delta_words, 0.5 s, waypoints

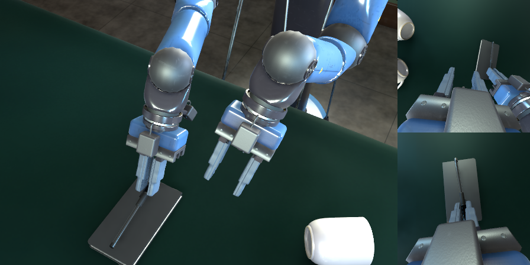R -95 683 465, -22 86 -45, -91 -1 42, 13. L 44 599 421, -38 86 -34, -87 -21 45, 44. Camera 1491, 0 75 66, 100 0 0

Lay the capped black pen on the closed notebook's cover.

R right 1 down 15 near 2 tipaway 0 close 6 L right 0
